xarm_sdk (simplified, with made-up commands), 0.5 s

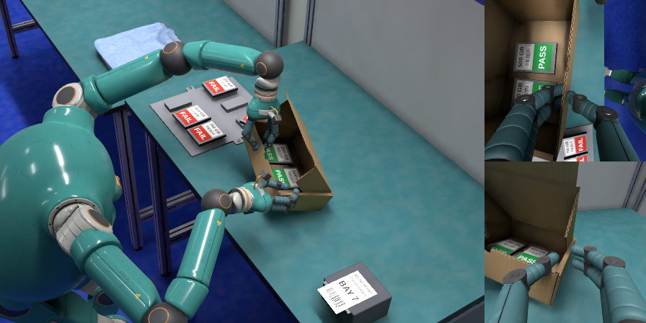R 591 -200 125, 86 37 -36, 38 -92 -4, 18, tips 0 -18 145, 12 17 146, -12 17 147. L 556 -30 141, -12 -14 -98, -98 -16 14, 0, tips 0 8 146, 12 -6 146, -12 -6 147. Base. Camera 189 -1343 1327, 18 72 -67, 97 -22 2
right.set_servo_cartesian([590.9, -200.2, 125.3, -174.0, -68.8, 16.9])
right.set_gripper_position(120)
right.move_thumb(0.0, -18.0, 145.5)
right.move_index(11.5, 16.8, 146.5)
right.move_middle(-11.5, 17.1, 146.6)
left.set_servo_cartesian([555.9, -29.9, 141.3, 171.8, -7.0, -80.0])
left.set_gripper_position(0)
left.move_thumb(0.0, 8.1, 145.5)
left.move_index(11.5, -6.2, 145.8)
left.move_middle(-11.5, -5.9, 146.5)
base.move(0.0, 0.0, 0.0)

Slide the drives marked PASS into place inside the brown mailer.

right.set_servo_cartesian([578.7, -193.6, 111.9, -174.2, -68.9, 17.1])
right.set_gripper_position(123)
right.move_thumb(0.0, -17.9, 145.4)
right.move_index(11.5, 16.6, 146.5)
right.move_middle(-11.5, 16.8, 146.1)
left.set_servo_cartesian([542.6, -23.2, 120.8, 177.2, -10.4, -80.4])
left.move_thumb(0.0, -15.7, 132.3)
left.move_index(11.5, 9.6, 137.1)
left.move_middle(-11.5, 15.0, 135.6)
base.move(0.0, -0.1, 0.0)
